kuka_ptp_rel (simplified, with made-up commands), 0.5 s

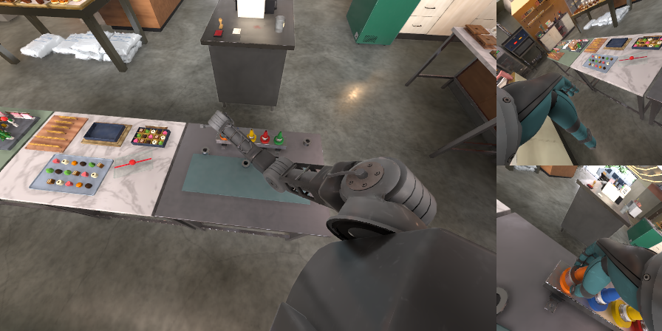R joints 29 13 11 63 -22 -69 51, 617 -513 81, 0 1 -100, 46 -89 0, 37, tips 14 19 124, 25 72 126, 7 72 126, -10 41 57. L joints 50 50 -26 114 51 -98 35, 553 293 437, 0 0 -100, -100 0 0, 96, tips 15 12 123, 21 -106 124, 4 -106 125, -12 -107 122. Torso joints 497. Base. Head -60 62. Camera 192 -56 818, 24 -41 -88, -86 -50 0

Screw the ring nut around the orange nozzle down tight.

R: PTP_REL {A1 14.81, A2 -1.42, A3 -0.90, A4 -23.04, A5 -12.06, A6 -11.39, A7 33.72}
R: GRIP(22.6)
R: SET_ring({ring_x 0.0, ring_y 1.0, ring_z -2.0})
